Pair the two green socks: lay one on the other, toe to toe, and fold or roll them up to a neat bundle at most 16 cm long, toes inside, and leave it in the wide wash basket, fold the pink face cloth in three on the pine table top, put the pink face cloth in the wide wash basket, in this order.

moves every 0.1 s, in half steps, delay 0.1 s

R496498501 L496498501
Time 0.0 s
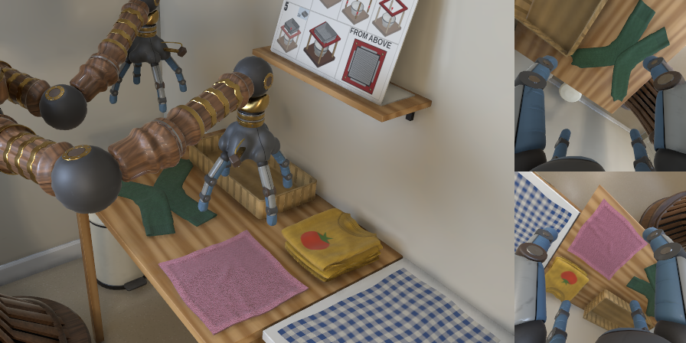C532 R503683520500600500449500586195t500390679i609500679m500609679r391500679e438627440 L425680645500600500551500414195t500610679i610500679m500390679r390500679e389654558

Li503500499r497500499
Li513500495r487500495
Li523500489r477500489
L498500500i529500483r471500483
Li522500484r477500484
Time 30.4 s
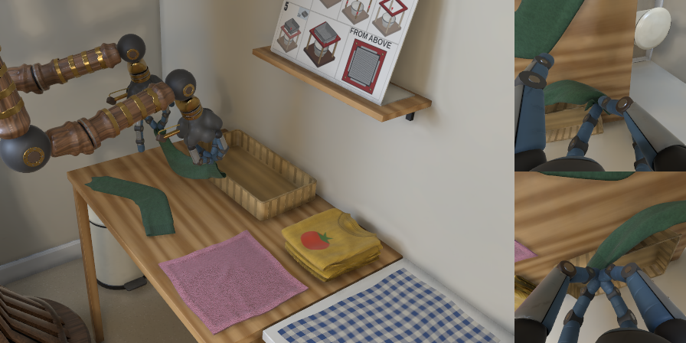C532 R476714613528591529538462584003t500488673i507499670m500510671r491500671e377665525 L427714661519596520406512531000t500508679i615500677m497490680r384500677e314666620

R498500498
hold
hold
hold
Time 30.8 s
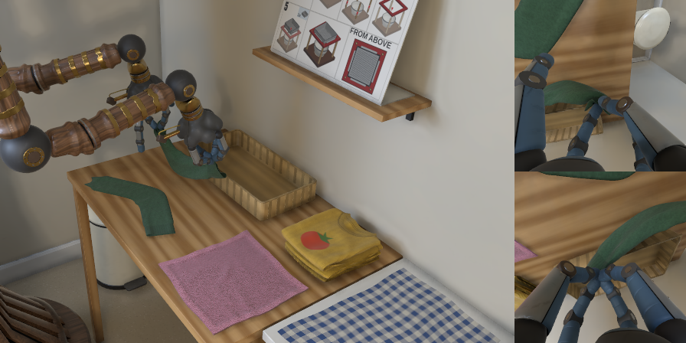C532 R476715612528591529537462584003t500488673i507499670m500510671r491500671e377665525 L427715661518596521406512531000t500508679i615500677m497490680r384500677e314666620

hold
hold
hold
hold
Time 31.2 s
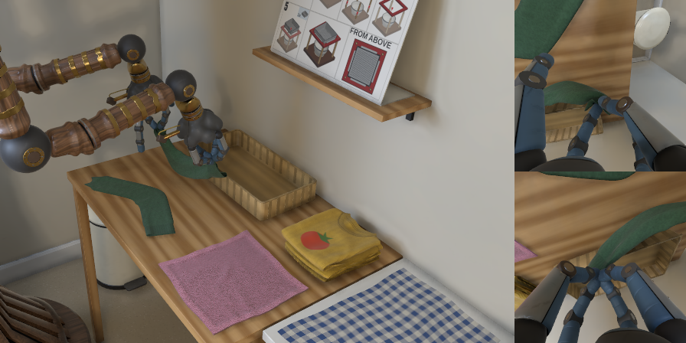C532 R476715612528591529538462584003t500488673i507499670m500510671r491500671e377665525 L427715661518596521406512531000t500508679i615500677m497490680r384500677e314666620

hold
hold
hold
R495510485 L492512488498500502500
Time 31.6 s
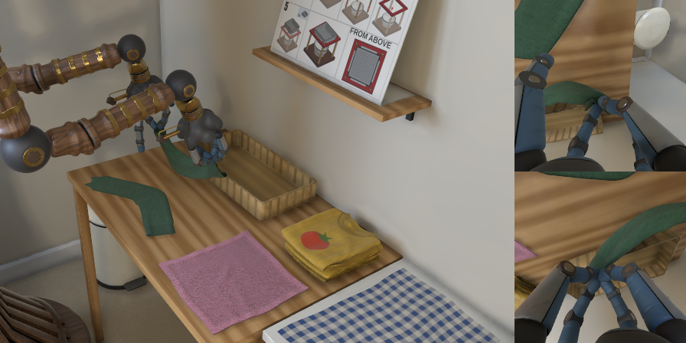C532 R476715612528591529538462584003t500488673i507499670m500510671r491500671e377665525 L427715661519596521406512531000t500508679i615500677m497490680r384500677e314666620

R488522469 L482524474495500503500
R477526459 L470528464495500505500
R466524453 L461524458495500505500
R459522449 L456522453493500505500
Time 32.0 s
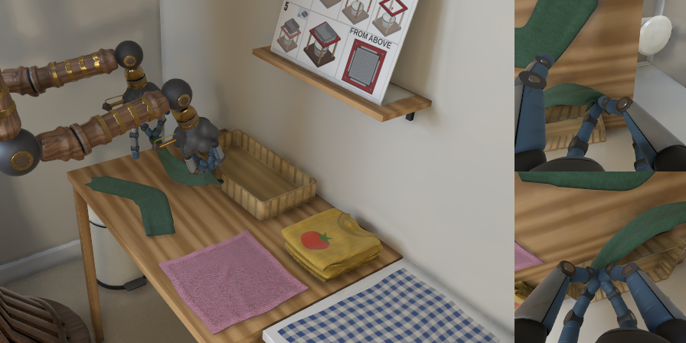C532 R473720606527591530538461584003t500488673i507499670m500510671r491500671e372666523 L422720655516597518405510530000t500508679i615500677m497490680r384500677e311666620

R454520451 L454518451493502505500
R452520450498500500500 L452518452493502507500
R450522450498500502500 L452522452493500507500
R452524450495500503500 L454526451493500507500
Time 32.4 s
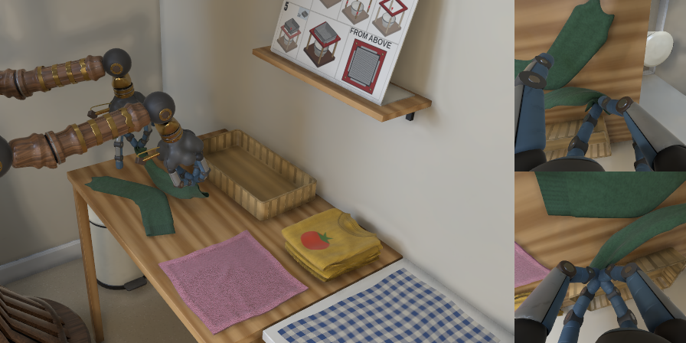C532 R463724595527592529537462585003t500488673i507499670m500510671r491500671e358668518 L412724644512598513405507531000t500508679i615500677m497490680r384500677e303667620

R454528453495500503500e446498494 L454528451493500507500
R458534455495500503500 L458534455493500507500
R461540460497500504500 L460540462493500507500
R464544465495500503500 L466542465493500507500
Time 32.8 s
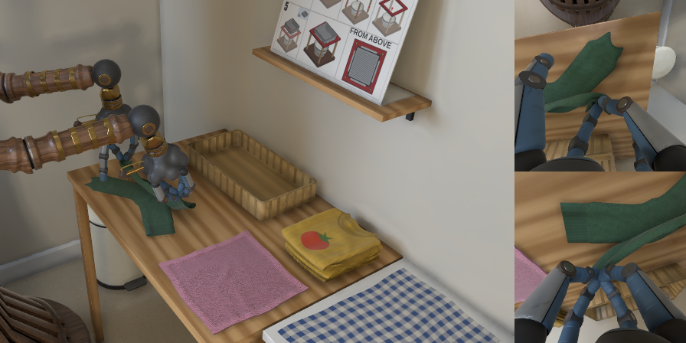C532 R453731584525593527538465586003t500488673i507499670m500510671r491500671e345667516 L403731634507599508405504530000t500508679i615500677m497490680r384500677e295668620

R468544465495502503500 L469542468493500507500
R471540470495500503500 L473540472493500507500
R476536475495500503500 L476536477493500505500
R479532480495500503500 L479532482495500505500
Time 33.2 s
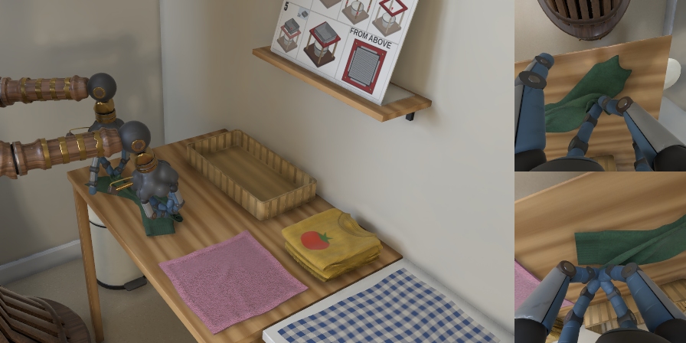C532 R447741577523594524539469587003t500488673i507499670m500510671r491500671e338666515 L397741627502600503404501530000t500508679i615500677m497490680r384500677e291668620

R483526483 L483528484495500503500
R490516490 L490516490
hold
hold
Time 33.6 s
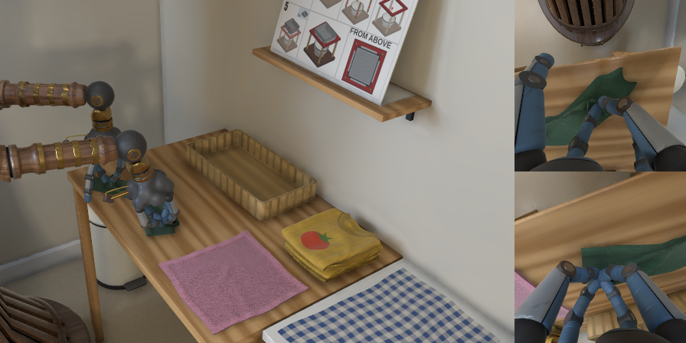C532 R444746575522595523539470587003t500488673i507499670m500510671r491500671e336666514 L394746624500600500404500530000t500508679i615500677m497490680r384500677e290668620

R498498500500500502500
hold
R500498500
hold
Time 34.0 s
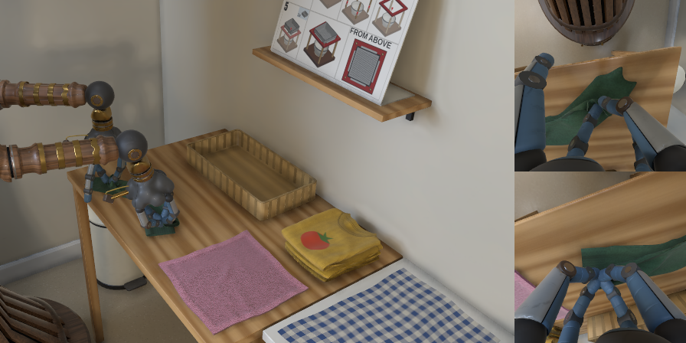C532 R444746575521595522540471587003t500488673i507499670m500510671r491500671e336666514 L394745624500600500404500530000t500508679i615500677m497490680r384500677e290668620

hold
hold
R498496500
hold
hold
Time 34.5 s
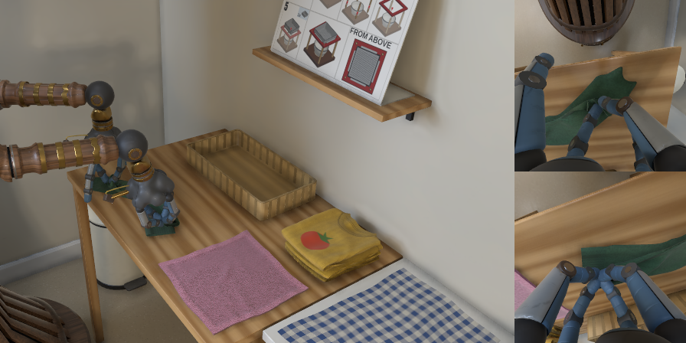C532 R444745575521595522540471587003t500488673i507499670m500510671r491500671e336666514 L394745624500600500404500530000t500508679i615500677m497490680r384500677e290668620

hold
R496500499t500514490i482501486m500479484r520500485 L494500501t500473479i503500498m503541466r497500499
R492500499498500502500t500490501i508501501m500505499r494500500 L489500502t500499494i515500492m503513486r487500493
R487498495495500505500t500465505i534501507m500534506r462500507 L483500503t500526499i517500490m503478497r479500488
R485496495493500507500t500459506i543502509m500543508r452500508 L477500506t500534501i522500486m503469499r478500486e484498511
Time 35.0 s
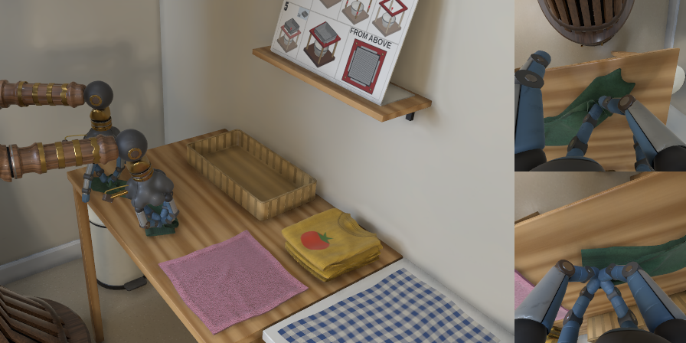C532 R443746574520596521540472587011t500482673i511499670m500513671r488499671e336666514 L393745624500600500404500530000t500510677i624500673m497490677r377500673e289668620

R483496495493500507500t500468503i543501507m500541506r459500506 L472500507t500528501i519500486m502460504r482500487
R481498494490500508500t500483501m500524502 L470500507t500516500i513500490m501477503r489500491
R479498492490500508500t500491500 L466500508t500506500m500486501
R479496492493500507500 L464502509m500493501
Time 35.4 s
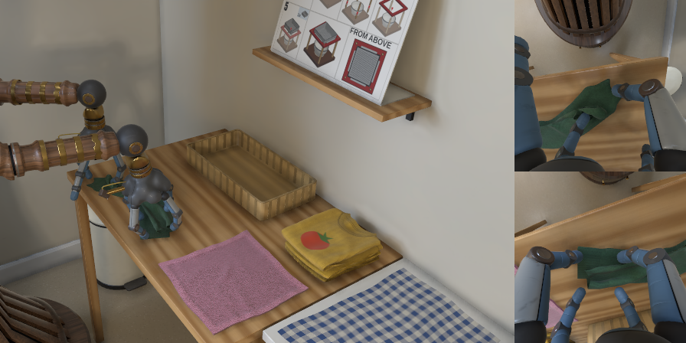C532 R439745573514598515541480589096t500442679i557500679m500557679r442500679e337666514 L387746626500600500404500530069t500544678i645500658m500455678r355500658e284667622

R477496494493500507500t500499500 L464498509
R477492494493500507500 L466496508m500499500
R485476495492500509500t500501500 L479496504m500501500
R491460496490500510500 L491494502m500504500
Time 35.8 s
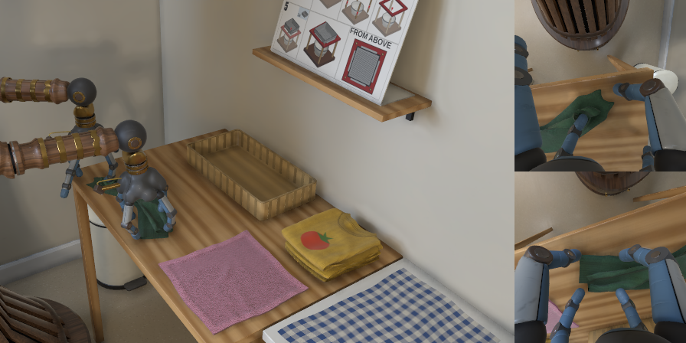C532 R434744571509599510542487590100t500440679i560500679m500560679r441500679e337666514 L380745628500600500404500530076t500546679i646500658m500450679r354500657e276666623

R501452492486494512500 L498492500m500505500
R511450486485488513500 L498490500
R523464478490478510500 L498486500
R532482471497468504500 L498484500
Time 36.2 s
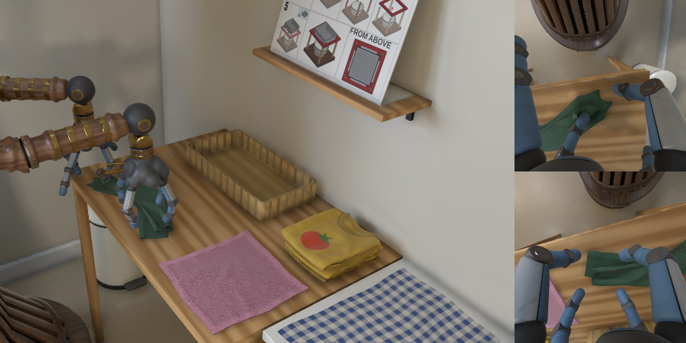C532 R435734569501600501537499593100t500440679i560500679m500560679r441500679e344667515 L379744628500600500404500530071t500545679i646500658m500454679r354500657e275666624

R537492468500464500500 L498482500
R539492467500464500500 L498482498
R541494465500464500500 L502482498
R541496465500466500500 L507484497
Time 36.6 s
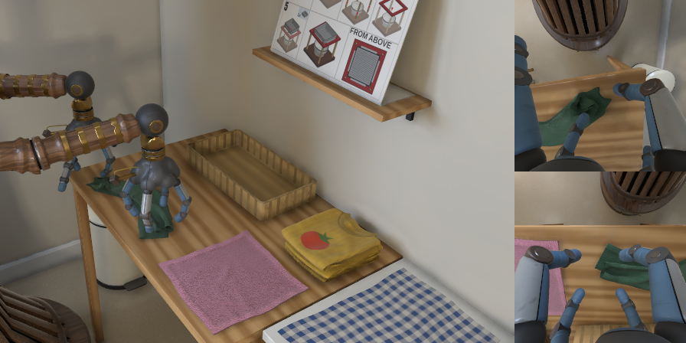C532 R442732563500600500514500599100t500440679i560500679m500560679r441500679e349667516 L379740628500600500404500530071t500545679i646500658m500455679r354500657e275666624

R541496467498466500500 L511488498500498502500
R539494467498464500500 L511492498
R539494469500466500500 L509494498500498500500
R534496470500470498500 L507496497
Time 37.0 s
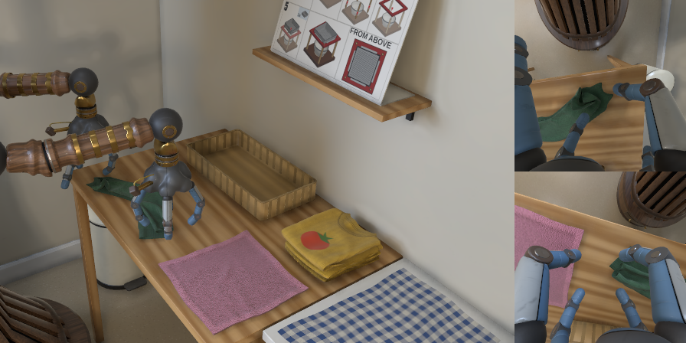C532 R453731555500600500484500599100t500440679i560500679m500560679r441500679e356668516 L382738628499600500404499529071t500545679i646500658m500455679r354500657e278666623

R527496477500476498500 L505496497
R517496485500484500500 L504496499
R507496493498492500500
R500498498
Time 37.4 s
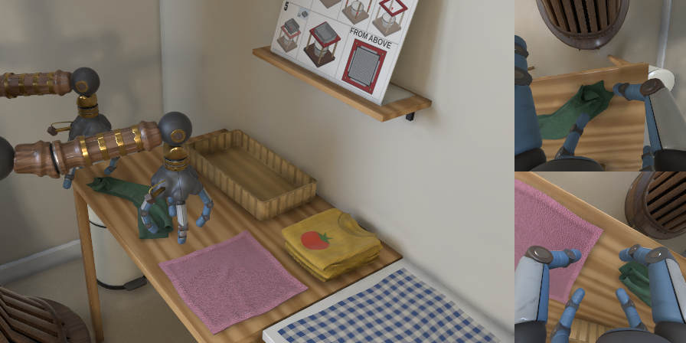C532 R458731550500600500468500595100t500440679i560500679m500560679r441500679e360668517 L383737628500600500404500528071t500545679i646500658m500455679r354500657e279666623

hold
hold
hold
R493500507500508500500t500503500i497500500m500497500r502500500
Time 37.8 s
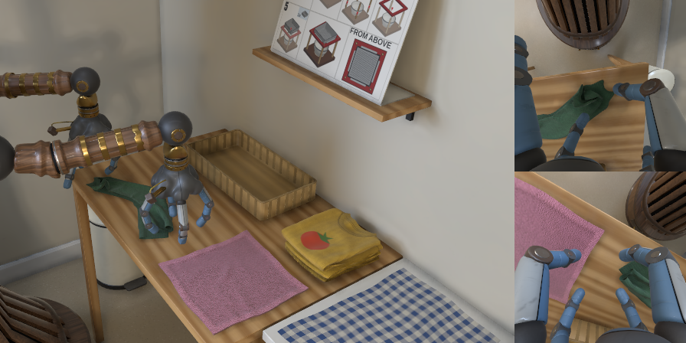C532 R458731550500600500468500595100t500440679i560500679m500560679r441500679e360668517 L383737628500600500404500528071t500545679i646500658m500455679r354500657e279666623

R487500516500514500500t500508500i492500500m500492500r508500500
R484502521500518500500t500512500i488500500m500488500r512500500
R481502523500520500500t500512500i488500500m500488500r512500500
R479502523500520500500t500512500i488500500m500488500r512500500
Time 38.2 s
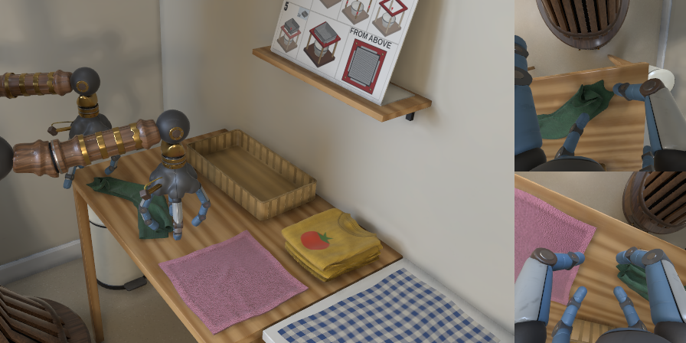C532 R456732554500600500478500598081t500450679i551500679m500551679r449500679e359668517 L383737628500600500404500528071t500545679i646500658m500455679r354500657e279666623

R482502521500518498500t500512500i488500500m500488500r512500500
R482502521502520498500t500512500i488500500m500488500r512500500
R481502523502520500500t500512500i488500500m500488500r512500500
R481502523500518500500t500512500i488500500m500488500r512500500
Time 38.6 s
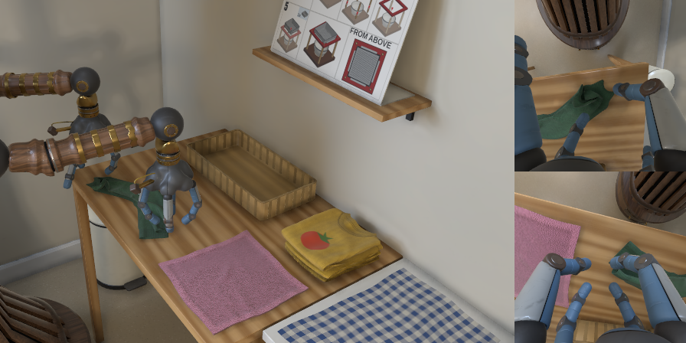C532 R452732559500600500493500600051t500465679i536500679m500536679r464500679e357668517 L383737628500600500404500528071t500545679i646500658m500455679r354500657e279666623

R482502521500518500500t500512500i488500500m500488500r512500500
R482502521500520500500t500512500i487500500m500487500r513500500
R481502523500520500500i487500500m500487500r513500500
R481502523500520500500t500506499i493500499m500493499r506500499
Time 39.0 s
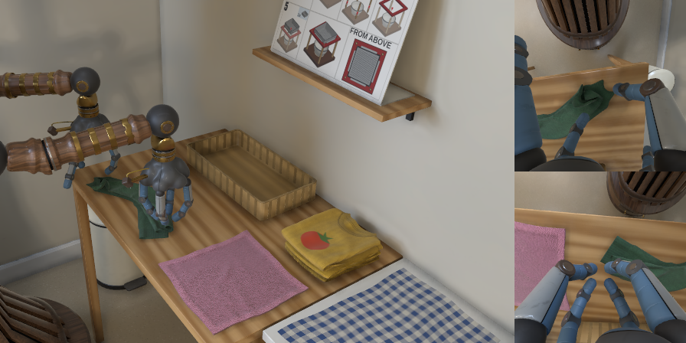C532 R449733564500600500508500600022t500481679i522500680m500522680r478500680e356668517 L383737628500600500404500528071t500545679i646500658m500455679r354500657e279666623

R482502521502520500500t500502500
R482502521502520500500t500506497i491500495m500491495r509500495
R481502523500518500500t500501500i498500500m500498500r502500500
R481502523500518500500t500504498i495500497m500495497r505500497
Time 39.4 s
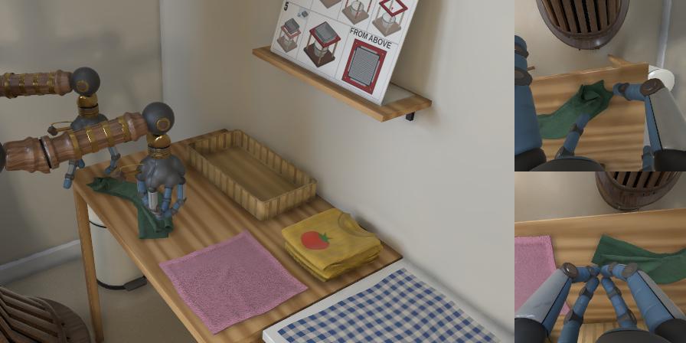C532 R445734569500600500523500597007t500487678i513500677m500513677r486500677e354668517 L383737628500600500404500528071t500545679i646500658m500455679r354500657e279666623

R481502523500520500500t500509495i487500493m500487493r512500493
R482504521500520500500t500501500i499500500m500499500r501500500
R484506519500520500500i500500501m500500501r500500501 L501500496
R487510516502516500500 L509500487
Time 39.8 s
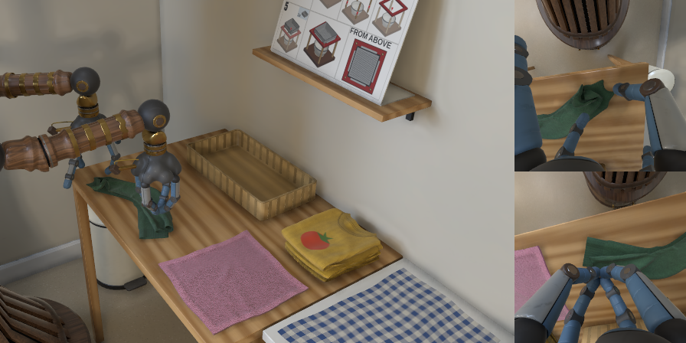C532 R441735574500600499537500593005t500487678i512500677m500512677r488500677e354668517 L383737628500600500404500528071t500545679i646500658m500455679r354500657e279666623

R490514512502512500500t500498501i502500502m500502502r498500502 L517500477
R493518507i502500501m500502501 L524500468
R495520503 L527500464
R498520500 L527504464
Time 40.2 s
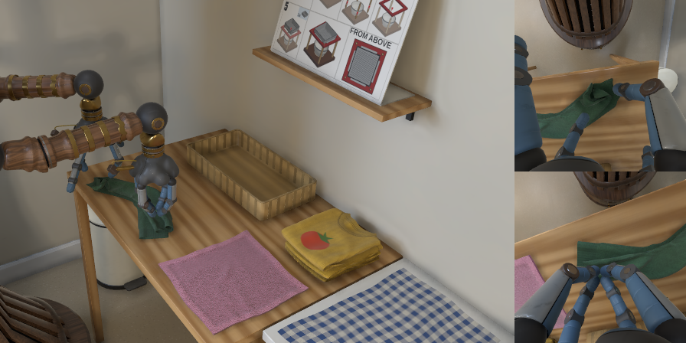C532 R439738576500600500544500590009t500486679i514500679m500514679r485500679e354668517 L387737623500600500404500528071t500545679i646500658m500455679r354500657e283667622

R500520500 L524508468
R498520500 L514516478
R498520500 L506520489
R500518500 L499524496
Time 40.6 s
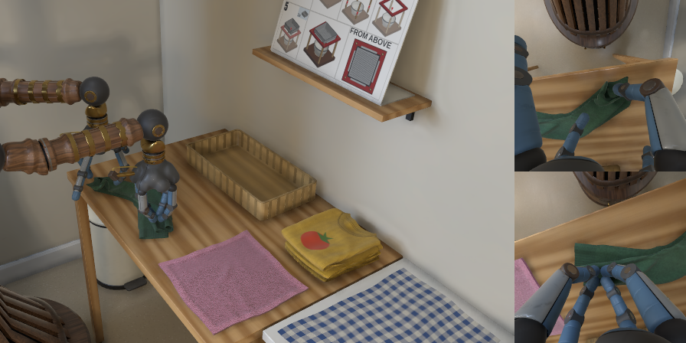C532 R440743576500600500544500590010t500485679i515500679m500514679r485500679e354668517 L392740617499600500404499528071t500545679i646500658m500455679r354500657e288667621

R502516502 L496524499
R502516502 L494526501
R500514500 L494522501
R500508500 L496512501
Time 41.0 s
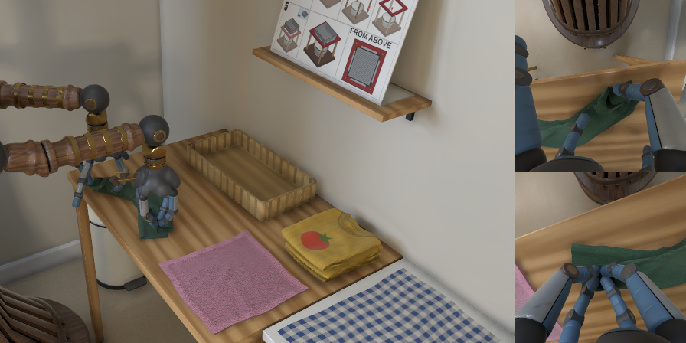C532 R440747577500600500544500590010t500485679i514500679m500514679r485500679e355668517 L392746617499600500404499528071t500545679i646500658m500455679r354500657e288667621

L498504500
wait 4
Ri501500501m500501501
Rt500499500i502500501m500502501r499501500
Rt500492500i509500501m500509501r492501500 L489498506
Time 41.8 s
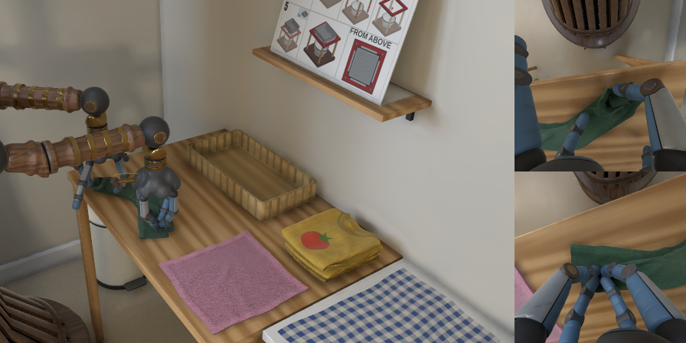C532 R440748577500600500544500590010t500485679i514500679m500514679r485500679e355668517 L392747617500600500404500528071t500545679i646500658m500455679r354500657e288667621

Rt500485500i516500500m500516500r484501499 L475500514
Rt500478499i523500499m500523499r477500499 L464500518
Rt500475499i528500499m500528499r474500499 L462500519
R496500499t500483500i529500498m500530498r482499501 L459500521
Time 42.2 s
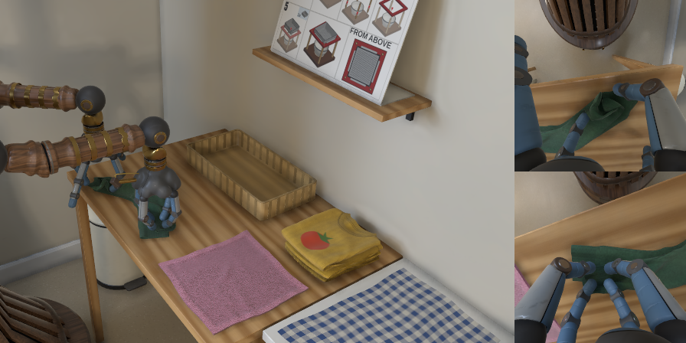C532 R440748577500600500544500590037t500470678i527500678m500527678r472501677e355668517 L387747619500600500404500528071t500545679i646500658m500455679r354500657e284667622

Rt500488501i518500500m500528498r486499502 L461500523
Rt500489501i511500501m500514501r487500501 L463500525
R498498498t500486501i509500502m500509503r485500501 L465500526
Rt500486500i511500501m500506502r484500500 L465500526
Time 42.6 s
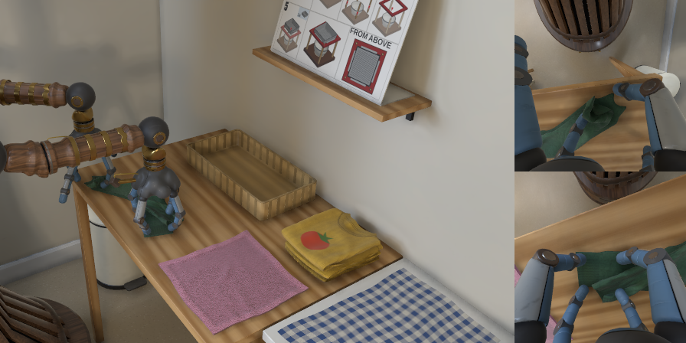C532 R440748577500600500544500590090t500450679i554500677m500559676r451500679e355668517 L379747624500600500404500528071t500545679i646500658m500454679r354500657e275666623

L465500526e469494512
R496498499 L465500526
L464500528
Rt500499500 L466500528
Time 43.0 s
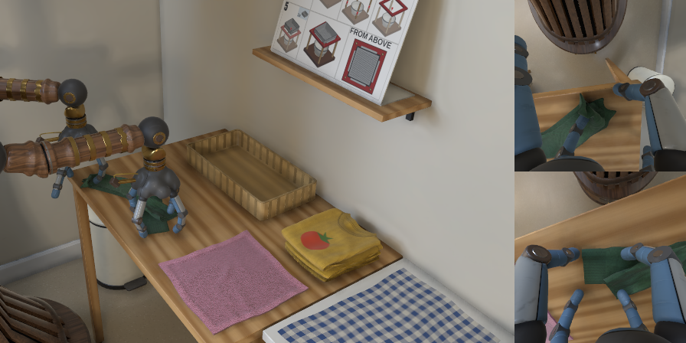C532 R440748577500600500544500590109t500436679i564500678m500564678r436500679e355668517 L372747630500600500404500528071t500545679i646500658m500454679r354500657e268664625

R498500498 L466500528
L473486523
R496498497 L481466517
L506456501
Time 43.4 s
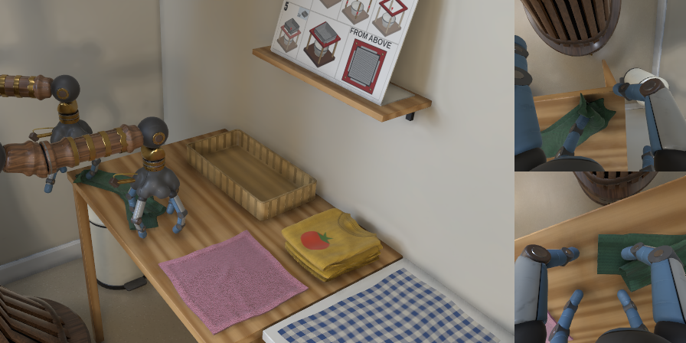C532 R440748576500600500544500590110t500435679i564500678m500565678r435500679e354668517 L365746636500600500404500528071t500545679i646500658m500455679r354500657e262663626

L534460484
R500486498 L561470469
R501466496 L579484460
R504450489500496500500 L570492462
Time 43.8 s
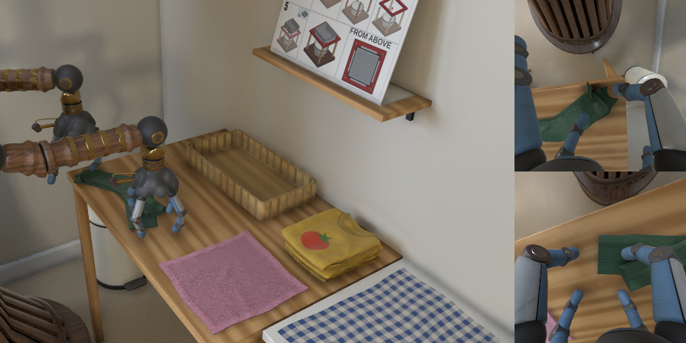C532 R439747576500600500544500590110t500435679i564500678m500565678r435500679e354668517 L371738634500600500404500528071t500545679i646500658m500455679r354500657e267664625

R512442482500492500500 L550494471
R517450473500482500500 L525496484
R520470467500470500500 L507498493
R525486464498464500500
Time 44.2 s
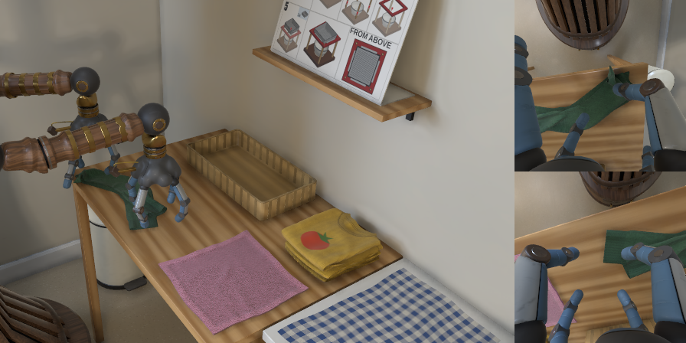C532 R442736573500600501537499593110t500435679i564500678m500565678r435500679e353668517 L383737628499600500404499528071t500545679i646500658m500455679r354500657e279667623

R530490461498464500500
R530492459500464500500
R528492459500464500500
R528492459498464500500
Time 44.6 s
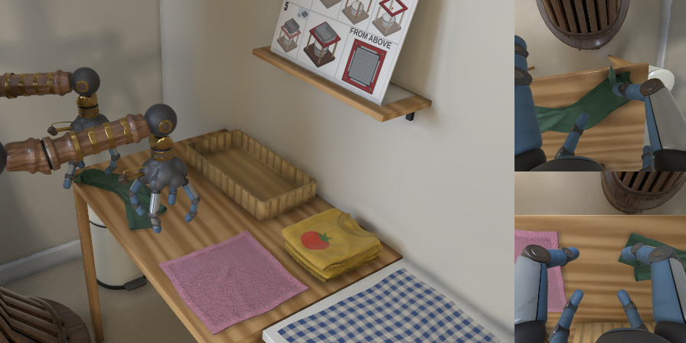C532 R448733565500600500511499599110t500435679i564500678m500565678r435500679e355668517 L383737628500600500404500528071t500545679i646500658m500455679r354500657e279667623

R528492459498464500500
R528492461500466500500
R527492462500468500500
R522492470500472500500
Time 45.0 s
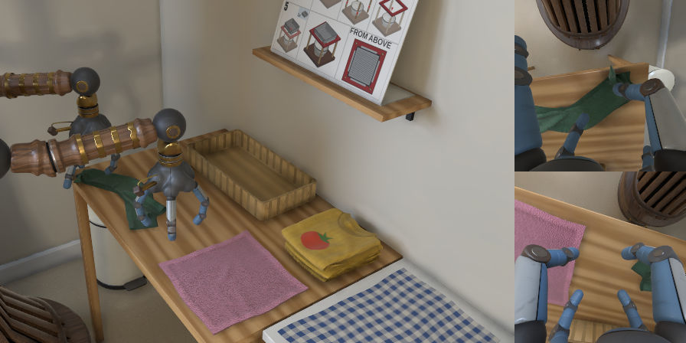C532 R455732556500600500483500599110t500435679i564500678m500565678r435500679e358668516 L383737628500600500404500528071t500545679i646500658m500455679r354500657e279667623

R514494478500480500500
R506496489498490498500
hold
R498498500500500500500
